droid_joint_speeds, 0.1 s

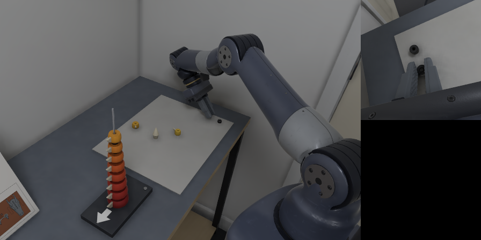R joints 8 81 31 -18 106 -25, 571 -142 24, -63 -21 -75, -31 95 -2, 14. Torso joints 466. Base. Camera -69 516 661, 62 -51 -60, -58 -81 8

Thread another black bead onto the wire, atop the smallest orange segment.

[-0.04, -0.37, 0.22, 0.01, 0.16, -0.01, 1.00, 0.000, 0.000, 0.000, 0.00]
